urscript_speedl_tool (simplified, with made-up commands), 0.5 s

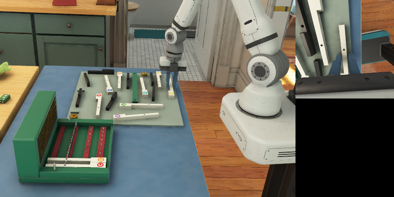R 136 662 1389, 0 100 0, 100 0 3, 19. Camera 1571, 2 47 88, 100 -5 0

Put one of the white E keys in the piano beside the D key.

speedl(in_tool([0.000, 0.000, -0.004, 0.00, 0.00, 0.00]), a=5)
rq_move(255)
